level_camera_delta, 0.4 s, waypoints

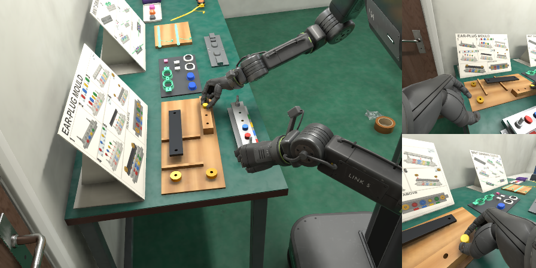R -39 768 1020, -51 77 -38, -60 0 80, 8, tips 13 23 104, 13 50 106, 6 37 62, -8 34 55, -18 33 50. L 69 659 666, -9 75 65, 99 -1 14, 18, tips 12 -18 104, 13 -61 106, 5 -36 62, -9 -34 55, -18 -33 50. Base. Camera 812, -5 66 75, 100 7 0

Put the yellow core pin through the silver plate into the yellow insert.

R500496499500500500492t502515496i502487495m500500495r500500496l501500497 L500500500500500500501t500501500i500500500m500500500r500500499l500500500
